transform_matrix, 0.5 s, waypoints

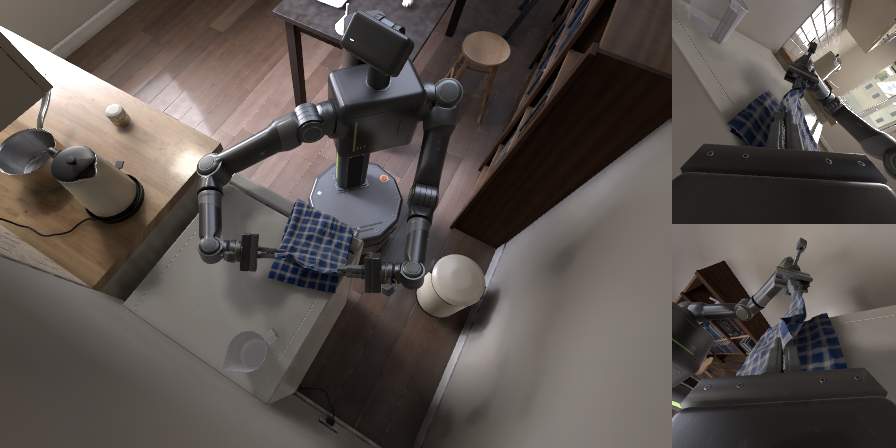R 464 -414 88, 24 96 -16, 87 -29 -40, 2. L 563 -253 93, -35 -92 -18, -74 15 66, 3. Camera 836 -354 1103, -38 11 -92, 25 97 1
right matrix: 0.425 0.873 0.239 0.464 0.047 -0.285 0.957 -0.414 0.904 -0.396 -0.162 0.088; gripper: 0.002
left matrix: 0.579 -0.736 -0.349 0.563 -0.365 0.149 -0.919 -0.253 0.729 0.660 -0.183 0.093; gripper: 0.003

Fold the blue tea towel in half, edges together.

right matrix: 0.471 0.840 0.270 0.475 0.035 -0.323 0.946 -0.420 0.881 -0.436 -0.182 0.076; gripper: 0.000
left matrix: 0.608 -0.714 -0.349 0.573 -0.381 0.123 -0.916 -0.260 0.697 0.690 -0.197 0.080; gripper: 0.000
